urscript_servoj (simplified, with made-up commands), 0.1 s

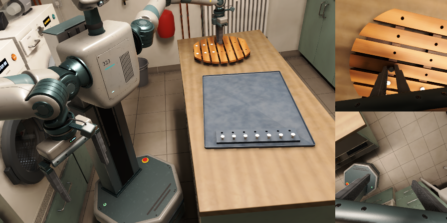R joints -5 113 17 124 -65 87 -143, 403 -450 243, 0 0 -100, 0 -100 0, 128. L joints 72 116 -88 83 -80 77 18, 174 851 54, 0 -1 -100, 79 -61 1, 22. Torso joints 671. Base. Camera 901 -672 791, -51 62 -60, 82 56 -12
right: servoj([-0.0822, 1.9667, 0.2953, 2.1561, -1.1296, 1.5163, -2.4933])
right: rq_move(0)
left: servoj([1.2543, 2.0253, -1.5415, 1.4422, -1.3904, 1.3359, 0.3055])
left: rq_move(212)
set_torso([0.671])
set_base([0.000, 0.000, 0.0000])

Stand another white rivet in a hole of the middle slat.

left: servoj([1.2439, 2.0321, -1.5022, 1.4441, -1.3879, 1.3657, 0.3062])
left: rq_move(198)
set_base([0.000, 0.000, -0.0004])
